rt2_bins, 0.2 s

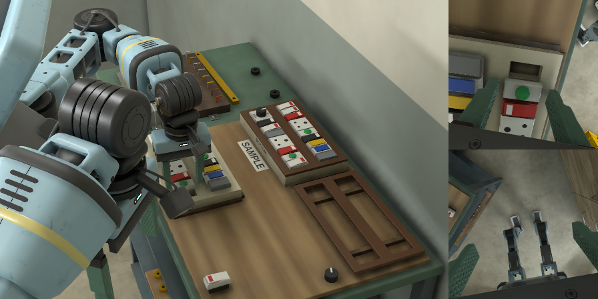R 427 -62 359, 0 0 -100, 0 -100 0, 110. L 283 418 68, 0 -1 -100, -81 -59 1, 56. Base. Camera 726 -528 934, -28 75 -60, 94 34 -2

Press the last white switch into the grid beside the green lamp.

0 128 128 128 128 128 128 0 136 118 132 129 128 86 126 128 128 128
